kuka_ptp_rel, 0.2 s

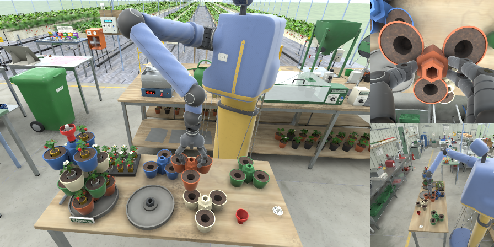R joints 105 9 -124 106 -56 7 64, 667 60 207, -1 0 -100, -50 86 0, 56, tips 0 -40 176, 15 39 178, -15 39 178. Torso joints 932. Base. Camera 1279 432 895, -70 -47 -54, -56 83 1

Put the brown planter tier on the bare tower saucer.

PTP_REL {A1 0.03, A2 0.52, A3 -0.85, A4 -4.89, A5 0.10, A6 2.61, A7 -4.72}
GRIP(41.4)
